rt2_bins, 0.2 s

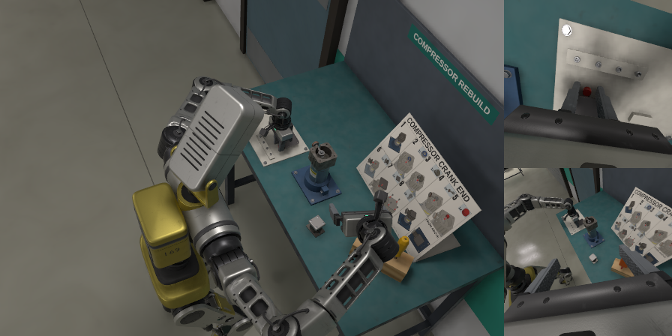R 393 -228 1252, 28 76 -59, 94 -34 0, 110. L 482 330 822, 0 -1 -100, 0 100 -1, 30. Base. Camera -154 -715 2343, 26 52 -81, 91 -41 3

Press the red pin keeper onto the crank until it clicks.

0 128 128 128 128 128 128 0 128 128 128 128 128 128 255 128 128 128
